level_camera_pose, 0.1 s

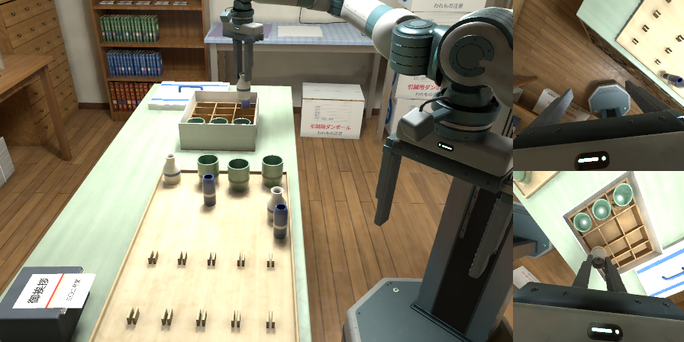R -40 441 1284, 0 100 -1, -75 1 66, 29. L 234 375 430, 0 100 0, -68 0 73, 128. Base. Camera 632, 0 53 85, 100 0 0
R490610571500600499425501566029 L558594357500600500432500573128 B500500500

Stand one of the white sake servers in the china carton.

R491613580500600500425500566019
